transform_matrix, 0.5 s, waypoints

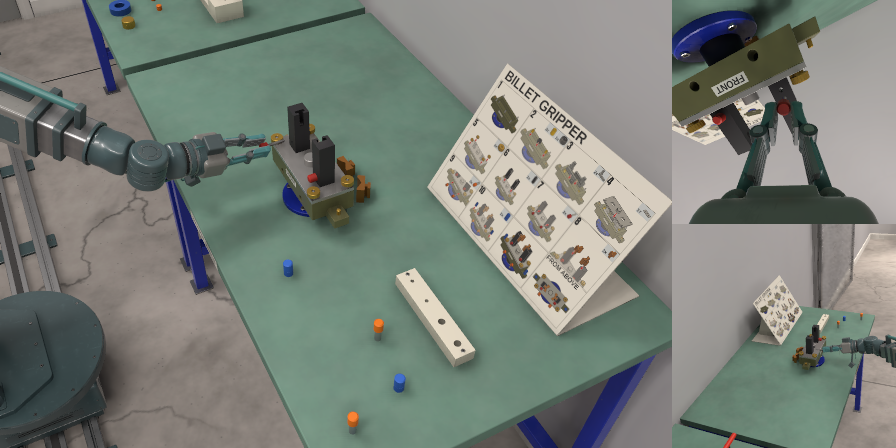R 627 -314 128, 97 8 -23, 2 92 38, 15. Base. Camera 273 -1321 1027, 32 61 -73, 89 -46 0
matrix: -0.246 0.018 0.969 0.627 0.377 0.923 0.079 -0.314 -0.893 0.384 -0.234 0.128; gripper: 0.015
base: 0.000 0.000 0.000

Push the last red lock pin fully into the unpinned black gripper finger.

matrix: -0.252 0.019 0.968 0.638 0.375 0.924 0.079 -0.314 -0.892 0.383 -0.240 0.117; gripper: 0.008
base: 0.000 0.001 0.000
